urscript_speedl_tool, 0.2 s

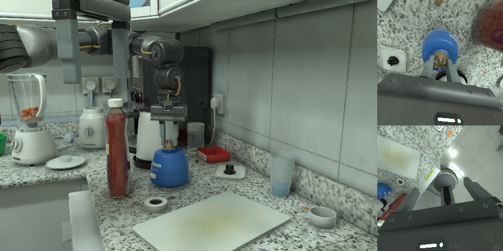R -122 15 445, 0 100 0, -29 0 -96, 110. L -63 259 1010, 0 100 0, -98 0 19, 29. Base. Camera 397, 0 20 98, 100 0 0

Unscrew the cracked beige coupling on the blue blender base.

speedl(in_tool([0.000, 0.000, 0.000, 0.00, 0.00, 0.00]), a=5) # right
rq_move(0) # right
speedl(in_tool([0.001, -0.001, 0.000, 0.01, -0.01, -2.06]), a=5) # left
rq_move(255) # left
set_base([0.000, 0.000, 0.00])
